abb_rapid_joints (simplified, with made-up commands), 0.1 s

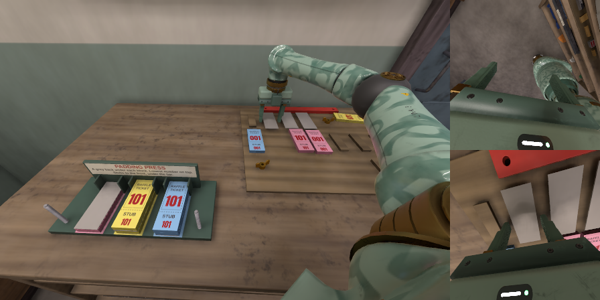R joints 109 64 -94 62 127 -111 73, 564 -547 29, -1 -1 -100, -63 -78 1, 62. L joints -33 76 64 139 147 -136 89, 320 403 58, 0 0 -100, 0 -100 0, 110. Torso joints 196. Base. Head -37 41. Camera 199 -50 385, 60 -45 -66, -60 -80 0
T_ROB_R: MoveAbsJ [109.2,63.7,-93.5,62.4,127.1,-111.1,73.5], v10, fine, tool0;
T_ROB_R: g_MoveTo 62.2;
T_ROB_L: MoveAbsJ [-32.9,76.3,64.0,138.9,146.6,-136.0,89.3], v10, fine, tool0;
T_ROB_L: g_MoveTo 110.0;
Set_torso [196.0];
Set_base [0.0,0.0,0.0];
Set_head [-36.8,41.5];

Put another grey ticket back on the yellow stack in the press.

T_ROB_R: MoveAbsJ [109.1,63.9,-93.5,62.6,127.1,-111.1,73.0], v20, fine, tool0;
T_ROB_R: g_MoveTo 45.2;
Set_base [-0.1,-0.1,0.0];
